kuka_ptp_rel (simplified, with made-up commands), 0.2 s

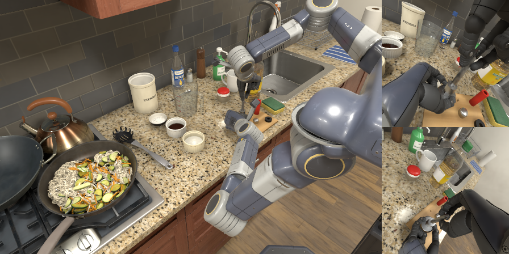R joints 6 105 -112 81 86 -100 141, 505 -93 177, 0 0 -100, 33 -94 0, 6, tips 13 35 123, 24 57 126, 5 55 124, -10 43 56, -22 42 51. L joints 36 33 -95 94 -13 -34 122, 504 -92 79, 23 -84 -49, -97 -26 0, 16, tips 19 -25 124, 16 -68 125, 6 -44 65, -10 -41 58, -22 -41 53. Torso joints 695. Base. Camera -38 622 759, 60 -48 -64, -66 -75 -4

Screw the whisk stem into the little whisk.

R: PTP_REL {A1 6.20, A2 2.75, A3 0.49, A4 11.11, A5 -8.33, A6 10.68, A7 -13.88}
R: GRIP(12.1)
R: SET_thumb({thumb_x -0.2, thumb_y -1.4, thumb_z 0.1})
R: SET_index({index_x -0.1, index_y 2.9, index_z -0.5})
R: SET_middle({middle_x -0.1, middle_y 3.1, middle_z 0.2})
L: PTP_REL {A1 -0.04, A2 0.04, A3 0.03, A4 -0.06, A5 0.05, A6 0.04, A7 0.01}
L: GRIP(12.5)
L: SET_thumb({thumb_x -0.3, thumb_y 2.0, thumb_z 0.5})
L: SET_index({index_x -0.4, index_y -1.9, index_z 0.2})
L: SET_middle({middle_x 0.0, middle_y 0.0, middle_z 2.2})
L: SET_ring({ring_x 0.1, ring_y -0.4, ring_z 1.7})
L: SET_little({little_x -0.2, little_y 0.6, little_z 1.7})
